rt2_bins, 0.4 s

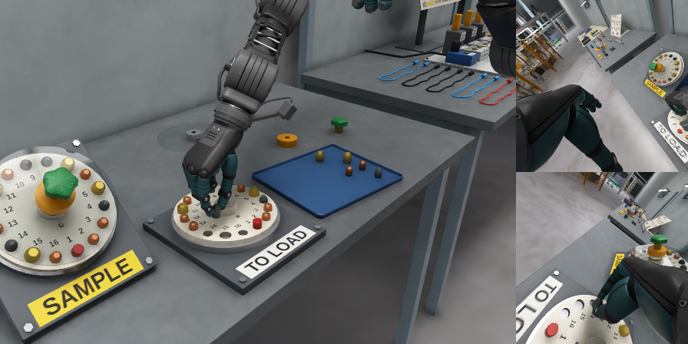R 593 -124 90, 0 0 -100, 100 1 0, 4, tips 15 32 124, 16 58 126, 7 46 63, -10 43 56. L 499 94 436, 0 0 -100, -100 0 0, 96, tips 15 12 123, 21 -106 124, 4 -106 125, -13 -107 122. Base. Camera 1038 378 507, -65 -60 -47, -68 73 1

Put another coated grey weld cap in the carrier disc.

0 138 127 111 127 128 124 255 128 128 128 128 128 128 128 128 128 128 128 128 128 128 128 128 128 128 0 128 128 128 128 128 128 128 128 128 128 128 128 128 128 128
